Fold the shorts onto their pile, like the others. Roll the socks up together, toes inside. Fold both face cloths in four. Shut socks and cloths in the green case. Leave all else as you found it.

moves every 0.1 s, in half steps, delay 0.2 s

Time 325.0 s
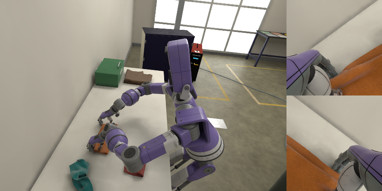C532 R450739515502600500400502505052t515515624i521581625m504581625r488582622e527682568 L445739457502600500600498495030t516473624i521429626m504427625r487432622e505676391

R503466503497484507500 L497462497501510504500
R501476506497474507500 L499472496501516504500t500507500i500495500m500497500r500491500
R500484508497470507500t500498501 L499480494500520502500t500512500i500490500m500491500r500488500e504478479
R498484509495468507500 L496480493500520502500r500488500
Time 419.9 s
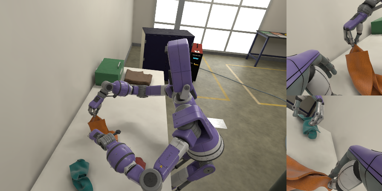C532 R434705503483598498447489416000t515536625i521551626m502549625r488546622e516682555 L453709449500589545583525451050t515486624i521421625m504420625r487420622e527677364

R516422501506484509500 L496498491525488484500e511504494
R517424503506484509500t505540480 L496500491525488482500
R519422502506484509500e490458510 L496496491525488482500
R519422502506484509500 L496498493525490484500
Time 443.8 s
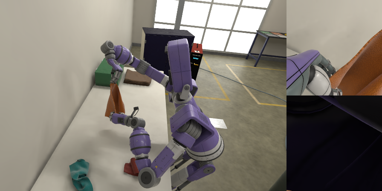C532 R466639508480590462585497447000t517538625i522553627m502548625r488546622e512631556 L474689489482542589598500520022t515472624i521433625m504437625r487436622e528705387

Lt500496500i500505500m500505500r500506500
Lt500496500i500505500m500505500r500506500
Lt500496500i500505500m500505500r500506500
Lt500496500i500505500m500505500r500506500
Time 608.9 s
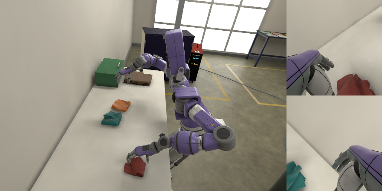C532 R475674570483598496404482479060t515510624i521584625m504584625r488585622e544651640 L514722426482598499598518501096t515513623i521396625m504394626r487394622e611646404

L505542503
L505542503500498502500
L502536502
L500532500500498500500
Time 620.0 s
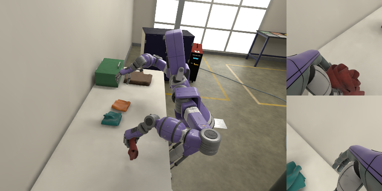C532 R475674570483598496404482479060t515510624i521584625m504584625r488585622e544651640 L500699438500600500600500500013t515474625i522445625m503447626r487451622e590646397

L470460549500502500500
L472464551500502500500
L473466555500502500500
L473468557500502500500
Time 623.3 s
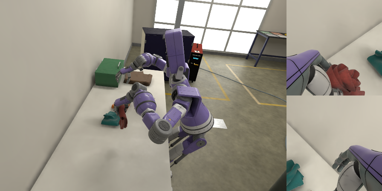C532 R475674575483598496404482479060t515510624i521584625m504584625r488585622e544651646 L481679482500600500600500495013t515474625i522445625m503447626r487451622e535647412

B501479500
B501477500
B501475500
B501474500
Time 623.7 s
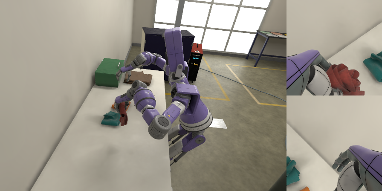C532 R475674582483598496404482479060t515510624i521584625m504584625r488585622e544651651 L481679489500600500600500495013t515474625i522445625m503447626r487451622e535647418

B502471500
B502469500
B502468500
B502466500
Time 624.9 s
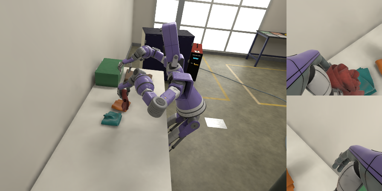C532 R475674624483598496404482479060t515510624i521584625m504584625r488585622e543651692 L481679531500600500600500495013t515474625i522445625m503447626r487451622e535647459

B503458501
B502459500
B502458500
B502458500
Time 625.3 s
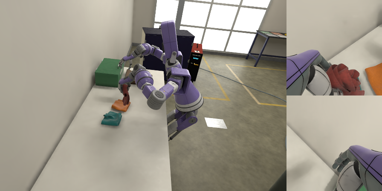C532 R474674641483598496404482479060t515510624i521584625m504584625r488585622e543651710 L480679549500600500600500495013t515474625i522445625m503447626r487451622e534647477

B502458500
B502458500
B503459500
B503460500
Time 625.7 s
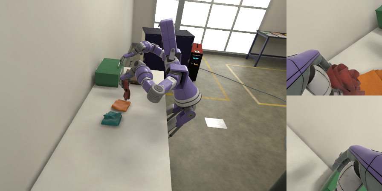C532 R474674659483598496404482479060t515510624i521584625m504584625r488585622e543651727 L480679566500600500600500495013t515474625i522445625m503447626r487451622e534647494

B502460500
B502460500
B502462500
B502463500
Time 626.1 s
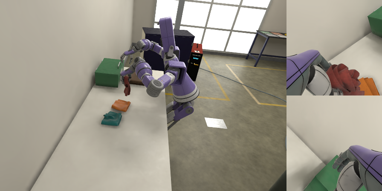C532 R474674676483598496404482479060t515510624i521584625m504584625r488585622e543651745 L480679583500600500600500495013t515474625i522445625m503447626r487451622e534647511

B502465500
B502466500
B502467500
B502468500
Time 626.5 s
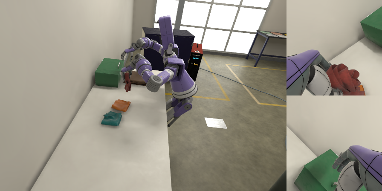C532 R474674691483598496404482479060t515510624i521584625m504584625r488585622e542651760 L480679598500600500600500495013t515474625i522445625m503447626r487451622e534647527

B502470500
B501473500
B501475501
B501476501
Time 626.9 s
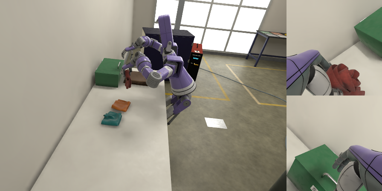C532 R474674704483598496404482479060t515510624i521584625m504584625r488585622e542651773 L480679611500600500600500495013t515474625i522445625m503447626r487451622e534647540

B502478500
B501481499
B501483500
B501485500
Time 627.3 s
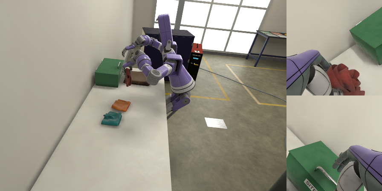C532 R474674714483598496404482479060t515510624i521584625m504584625r488585622e542651783 L480679621500600500600500495013t515474625i522445625m503447626r487451622e534647550

B501487500
B500489500
B500492500
B500495500
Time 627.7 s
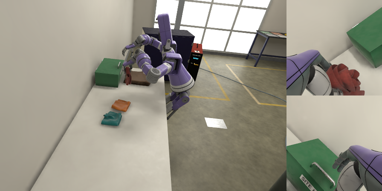C532 R473674720483598496404482479060t515510624i521584625m504584625r488585622e542651790 L480679627500600500600500495013t515474625i522445625m503447626r487451622e533647557

B501497500
hold
hold
hold
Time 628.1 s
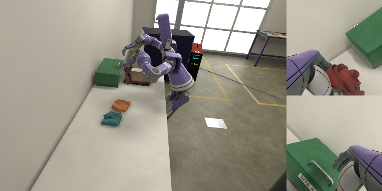C532 R474674722483598496404482479060t515510624i521584625m504584625r488585622e542651792 L480679629500600500600500495013t515474625i522445625m503447626r487451622e534647559

hold
hold
R498508511497498507500t500504500i500495500m500495500r500496500
R495518524497498515500t500505500i500497500m500498500r500495500
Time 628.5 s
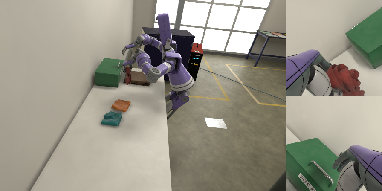C532 R473674721483598496404482479060t515510624i521584625m504584625r488585622e542651792 L480679629500600500600500495013t515474625i522445625m503447626r487451622e533647559

R493532536495498524500t501517498i500491499m500496499
R491540545492496528500t500501500i500499500m500499500r500498500
R492544549492494530500t501511499i500492500m500494500
R490546549493496532500t500494501i500502501m500499501
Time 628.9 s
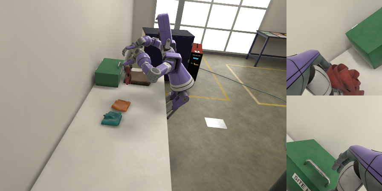C532 R472679727471595493407470478044t515520624i521577625m504580625r488581622e549653796 L479679629500600500600500495013t515474625i522445625m503447626r487451622e533647559

R490548547492496530500
R489548545492496528500i500504500m500502500
R493546542493496526500
R494542538493496524500
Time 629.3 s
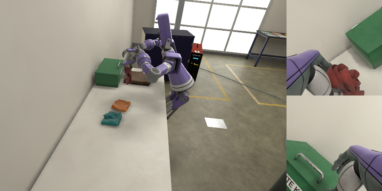C532 R469688737451586487417450477048t515516625i521579626m504579626r488580622e566654800 L480679629500600500600500495013t515474625i522445625m503447626r487451622e533647559

R493540536494498522500
R493540534494498520500
R492540530496498519500
R487536525496498517500
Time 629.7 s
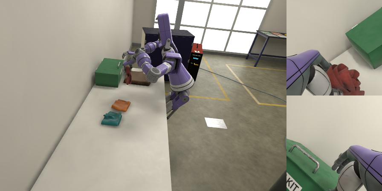C532 R467697745437575481428434479050t515515625i521579625m504579625r488580622e572654801 L480679629500600500600500495013t515474625i522445625m503447626r487451622e533647559

R479530519495498513500
R475518509
R476510501499500504500
R485502499500500502500
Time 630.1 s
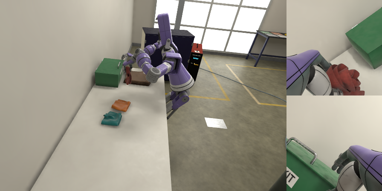C532 R463703749431569478434427480050t515515625i521579625m504579625r488580622e571657800 L480679629500600500600500495013t515474625i522445625m503447626r487451622e533647559

hold
hold
hold
hold
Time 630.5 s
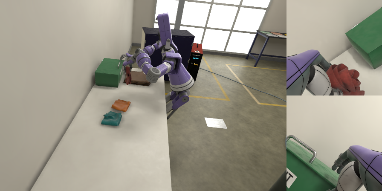C532 R461704749430568478435427480050t515515625i521579625m504579625r488580622e568660800 L480679629500600500600500495013t515474625i522445625m503447626r487451622e533647559

R496500501
R492500502
R490498500
R492498500
R492500500
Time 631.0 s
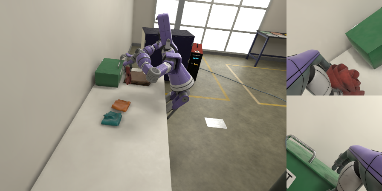C532 R460704749430568478435427480050t515515625i521579625m504579625r488580622e568660800 L480679629500600500600500495013t515474625i522445625m503447626r487451622e533647559

R494500501
R496500501
R498500500
R498500500t499500500
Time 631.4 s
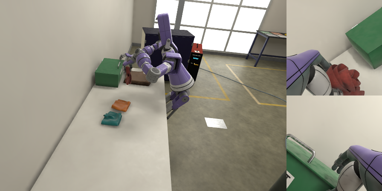C532 R458704749430568478435427480050t515515625i521579625m504579625r488580622e567661799 L479679629500600500600500495013t515474625i522445625m503447626r487451622e533647559

R496500501
hold
R500500500t499500499
hold
hold
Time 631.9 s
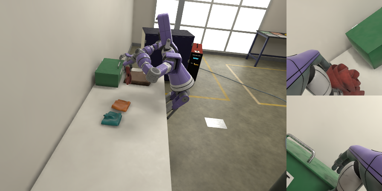C532 R458704749430568478435427480051t515514625i521579625m504579625r488580622e567661799 L480679629500600500600500495013t515474625i522445625m503447626r487451622e533647559

Rt499501500
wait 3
R500498500
R498496500t499501500
R498492500
R500492500
R500492500t500502500
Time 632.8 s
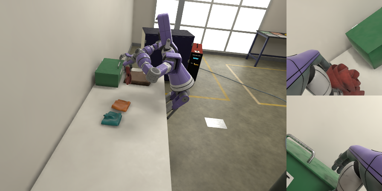C532 R458704749430568478435427480051t515514624i521579625m504579625r488580622e567661799 L480679629500600500600500495013t515474625i522445625m503447626r487451622e533647559

R498492500
R498492500
R498492500t500503500
R500492498
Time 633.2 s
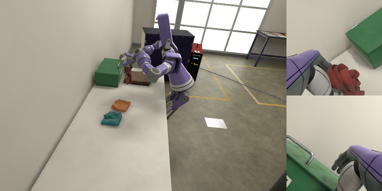C532 R458702750430568478435427480051t515513624i521579625m504579625r488580622e567660800 L480679629500600500600500495013t515474625i522445625m503447626r487451622e533647559

R500492500
R498490500t500505500
R498490500
R498488500t500506500
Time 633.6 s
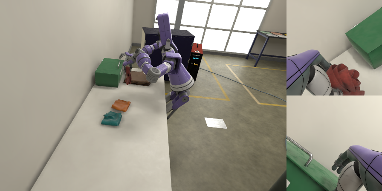C532 R458701749430568478435427480052t515512624i521579625m504579625r488580622e567660800 L479679629500600500600500495013t515474625i522445625m503447626r487451622e533647559

R496488501t500508500
R496488499
R496490499t499509500
R496490499t499510499
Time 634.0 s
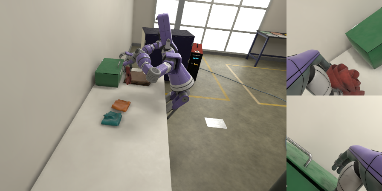C532 R457699750430568478435427480054t515511625i521579625m504579625r488580622e568659800 L480679629500600500600500495013t515474625i522445625m503447626r487451622e533647559

R494488501
R494486501t500511499
R494486501
R496486501t499509499
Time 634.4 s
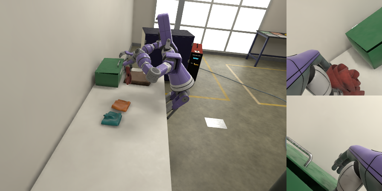C532 R457697749430568478435427480051t515513625i521579625m504579625r488580622e568659800 L480679629500600500600500495013t515474625i522445625m503447626r487451622e533647559

R496488499
R496490499t499507499
hold
R498496500t499505500
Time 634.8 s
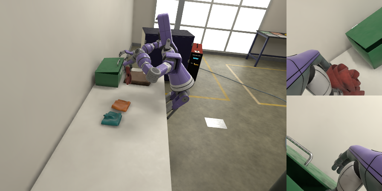C532 R456694750430568478435427480048t515516624i521579625m504579625r488580622e568658800 L480679629500600500600500495013t515474625i522445625m503447626r487451622e533647559

hold
Rt499504500
hold
Rt500504500
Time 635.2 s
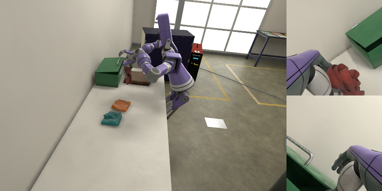C532 R456693749430568478435427480049t515516624i521579625m504579625r488580622e567658800 L480679629500600500600500495013t515474625i522445625m503447626r487451622e533647559

hold
Rt500503500
R500498500
R502490500t499503499
R500482500
R498472500
R496468501
R492462500
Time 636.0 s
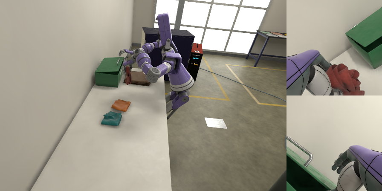C532 R456692749430568478435427480050t515515624i521579625m504579625r488580622e568657800 L479679629500600500600500495013t515474625i522445625m503447626r487451622e533647559

R490460500
R488458501
R486458501
R482458502t500504500
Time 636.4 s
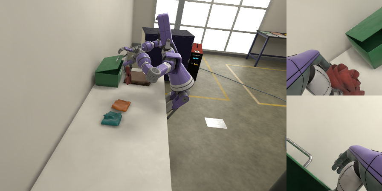C532 R454684749430568478435427480050t514514624i521579625m504579625r488580622e568656800 L479679629500600500600500495013t515474625i522445625m503447626r487451622e533647559

R480456502
R478456501
R476456501t500504500
R474458501
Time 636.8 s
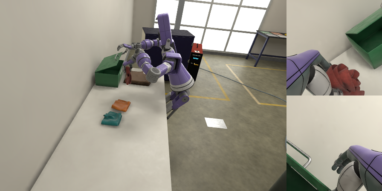C532 R451676750430568478435427480051t515514624i521579625m504579625r488580622e566654800 L480679629500600500600500495013t515474625i522445625m503447626r487451622e533647559

R472458502t500505500
R467460501
R465462501
R465462501
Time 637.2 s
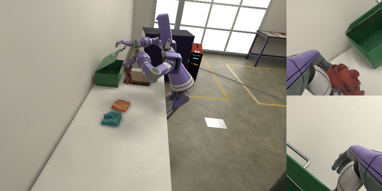C532 R445667750430568478435427480051t515513624i521579625m504579625r488580622e561652799 L480679629500600500600500495013t515474625i522445625m503447626r487451622e533647559

R464464502
R462466502e467474491
R462468502t500505500e469470490
R460470502
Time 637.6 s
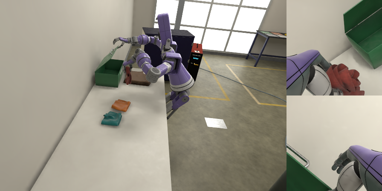C532 R438659750430568478435427479050t515514625i521579625m504579625r488580622e555648798 L480679629500600500600500495013t515474625i522445625m503447626r487451622e533647559

R460474502
R458474503
R458476503t499503499
R458478503t499502499
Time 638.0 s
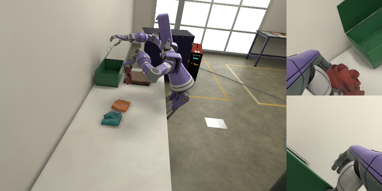C532 R430653751430568478435427480049t515516625i521579625m504579625r488580622e548642795 L480679629500600500600500495013t515474625i522445625m503447626r487451622e533647559

R460480502
R462484502
R461486500t500501500e473446469
R464488502t500501500e471434461
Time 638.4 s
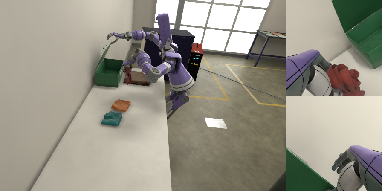C532 R422648751430568478435427480048t515516624i521579625m504579625r488580622e541635790 L480679629500600500600500495013t515474625i522445625m503447626r487451622e533647559

R466488503e472436457
R470490504t500501500
R472492504
R476494503t500500501
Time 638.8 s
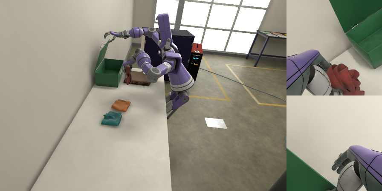C532 R414646751430568478435427479049t515515624i521579625m504579625r488580622e535623783 L480679629500600500600500495013t515474625i522445625m503447626r487451622e533647559

R480496502
R486498503
R490498502e491506496
R494500501e496508501
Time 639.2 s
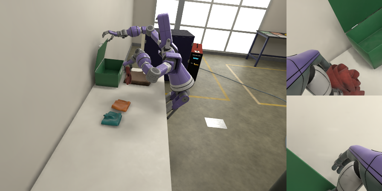C532 R410644752430568478435427480050t515515625i521579625m504579625r488580622e530618776 L480679629500600500600500495013t515474625i522445625m503447626r487451622e533647559

Rt500501499
hold
hold
hold
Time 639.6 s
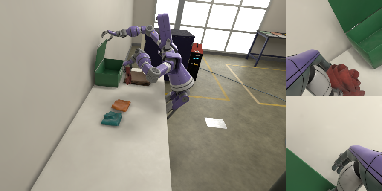C532 R408644752430568478435427480050t515514625i521579625m504579625r488580622e529618776 L480679629500600500600500495013t515474625i522445625m503447626r487451622e533647559

hold
L494490511
R498500500498500502500 L487480523500500502500
R496500501t499500500 L477470536501500504500
R495500503499500504500e498522511 L470464543499500506500
R494498501499500504500e496524511 L465464548499500506500
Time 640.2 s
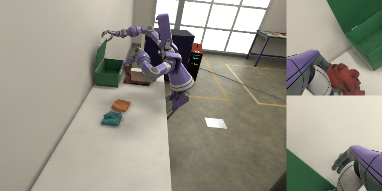C532 R408644752430568478435426480050t515514624i521579625m504579625r488580622e529619776 L478677631499600500600501495013t515474625i522445625m503447626r487451622e531647561

R495500503499500504500 L464468551499500506500
R494500501499500504500 L462476553501500506500
R496500501499500504500 L458484554501500506500
R496500501499500504500t499502500 L456492554502500508500
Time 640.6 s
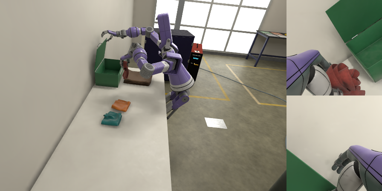C532 R407644752428566478437425481051t515514624i521579625m504579625r488580622e529623778 L471670641495600500600505495013t515474625i522445625m503447626r487451622e520644569

R496498501499500504500 L454494555500500508500
R496500501499500504500 L454498555500500508500
L454498553502500508500e469494547
R498500500499500504500 L454500551502500508500e472494549
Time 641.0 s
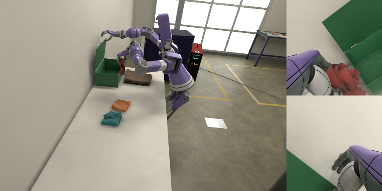C532 R406644752426564477439423481050t515514624i521579625m504579625r488580622e528626779 L462668652491600500599509495013t515474625i522445625m503447626r487451622e511643580

R498498500t500501501 L452498551500500508500e474492549
R496500501498500502500 L452500551500500508500
R496498501499500504500 L451498549502500508500
Rt500501500 L451500547502500508500
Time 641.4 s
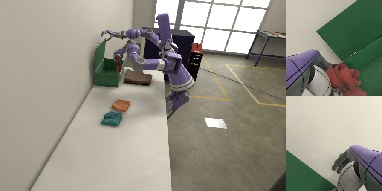C532 R406643752425562477441421482050t515515624i521579625m504579625r488580622e528628780 L452668663486599500599514495013t515474625i522445625m503447626r487451622e504641591

R498500500499500504500 L448500546500500508500
Rt500501499 L448504546500500510500
R496500501498500502500 L446510544502500510500
R496500499499500504500 L449520539502500508500
